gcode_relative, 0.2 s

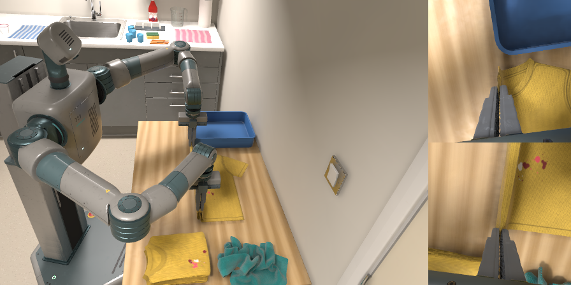R 600 -112 868, 0 0 -100, 96 28 0, 4. L 485 268 868, 0 1 -100, 96 28 1, 3. Base. Camera 704 -914 1798, -7 79 -61, 98 16 8

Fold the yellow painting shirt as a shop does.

T1 G91 G1 X-12.0 Y-4.2 Z-13.6 A0.0 B0.0 C0.0 S0.0
T2 G91 G1 X-12.5 Y-3.1 Z-13.2 A0.0 B0.0 C0.0 S0.0
